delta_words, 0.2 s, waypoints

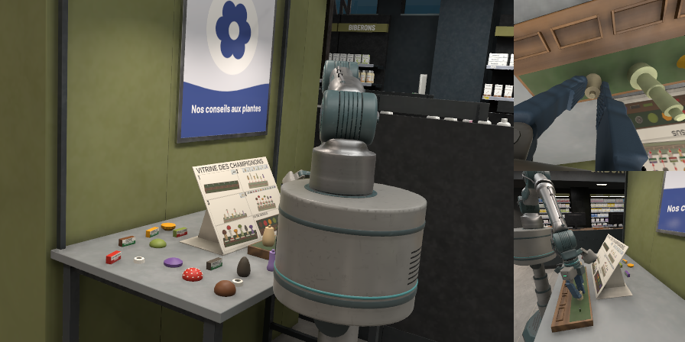R 238 509 1947, -14 98 11, -89 -8 -45, 21. Base. Camera 569, 1 17 98, 100 -7 0

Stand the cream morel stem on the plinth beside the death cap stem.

R right 0 tipaway 0 open 13 B500500500
